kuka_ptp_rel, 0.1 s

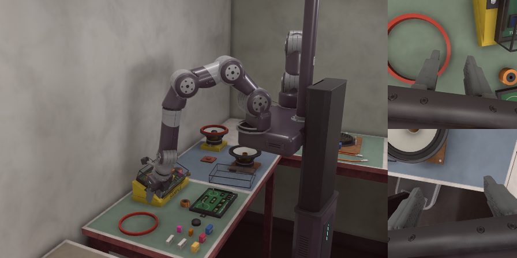R joints 67 10 64 112 100 22 -18, 208 -330 166, 32 17 -93, 49 -87 1, 94. L joints 52 41 50 81 102 22 19, 360 438 97, 42 -7 -91, -16 -99 0, 40. Torso joints 917. Base. Camera -565 1387 828, 57 -75 -32, -80 -60 -2

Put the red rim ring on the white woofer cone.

L: PTP_REL {A1 1.58, A2 3.95, A3 -4.32, A4 -1.47, A5 -2.26, A6 -0.64, A7 4.82}
